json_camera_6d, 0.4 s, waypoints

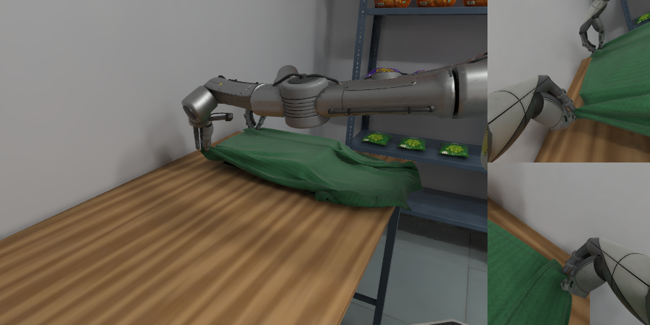R 43 -145 1472, -9 91 41, -85 -29 44, 14, tips 16 36 134, 24 66 136, 6 67 136, -11 67 132. L -125 -52 1241, -2 83 56, 11 56 -82, 0, tips 18 -46 133, 25 -62 135, 6 -62 135, -11 -57 131. Base. Camera 475, 0 -93 -36
{"right": {"position": [0.043, -0.145, 1.472], "rotation": [-0.520, 0.312, -0.795, -0.849, -0.285, 0.444], "gripper": 0.014, "thumb": [0.016, 0.036, 0.134], "index": [0.024, 0.066, 0.136], "middle": [0.006, 0.067, 0.136], "ring": [-0.011, 0.067, 0.132]}, "left": {"position": [-0.125, -0.052, 1.241], "rotation": [0.994, -0.041, 0.102, 0.108, 0.557, -0.824], "gripper": 0.000, "thumb": [0.018, -0.046, 0.133], "index": [0.025, -0.062, 0.135], "middle": [0.006, -0.062, 0.135], "ring": [-0.011, -0.057, 0.131]}, "base": [0.000, 0.000, 0.000]}

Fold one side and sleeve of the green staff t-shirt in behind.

{"right": {"position": [0.040, -0.149, 1.472], "rotation": [-0.520, 0.313, -0.795, -0.849, -0.285, 0.444], "gripper": 0.027, "thumb": [0.014, 0.028, 0.134], "index": [0.024, 0.069, 0.135], "middle": [0.006, 0.069, 0.136], "ring": [-0.011, 0.070, 0.132]}, "left": {"position": [-0.125, -0.052, 1.242], "rotation": [0.994, -0.041, 0.102, 0.108, 0.557, -0.824], "gripper": 0.000, "thumb": [0.019, -0.058, 0.127], "index": [0.023, -0.052, 0.131], "middle": [0.006, -0.056, 0.132], "ring": [-0.011, -0.057, 0.132]}, "base": [0.000, 0.000, 0.000]}
